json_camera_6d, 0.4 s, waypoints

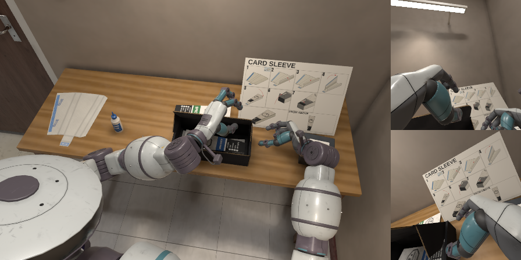R 280 20 1169, -76 11 64, 45 -62 64, 47, tips 21 12 153, 22 104 155, 9 54 93. L 134 -44 992, 66 -2 75, -7 99 9, 54, tips 17 -26 152, 30 -90 155, 7 -110 140. Base. Camera 1082, -3 -59 -81
{"right": {"position": [0.280, 0.020, 1.169], "rotation": [-0.472, -0.774, -0.421, 0.449, -0.622, 0.641], "gripper": 0.047, "thumb": [0.021, 0.012, 0.153], "index": [0.022, 0.104, 0.155], "middle": [0.009, 0.054, 0.093]}, "left": {"position": [0.134, -0.044, 0.992], "rotation": [0.749, 0.110, -0.654, -0.071, 0.994, 0.086], "gripper": 0.054, "thumb": [0.017, -0.026, 0.152], "index": [0.030, -0.090, 0.155], "middle": [0.007, -0.110, 0.140]}, "base": [0.000, 0.000, 0.000]}

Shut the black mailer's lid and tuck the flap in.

{"right": {"position": [0.283, -0.024, 1.188], "rotation": [-0.727, -0.553, -0.408, 0.098, -0.671, 0.735], "gripper": 0.047, "thumb": [0.021, 0.011, 0.153], "index": [0.022, 0.104, 0.155], "middle": [0.009, 0.054, 0.093]}, "left": {"position": [0.141, -0.049, 0.995], "rotation": [0.738, 0.136, -0.661, -0.101, 0.991, 0.091], "gripper": 0.056, "thumb": [0.017, -0.026, 0.152], "index": [0.029, -0.090, 0.155], "middle": [0.007, -0.116, 0.143]}, "base": [0.000, 0.000, 0.000]}
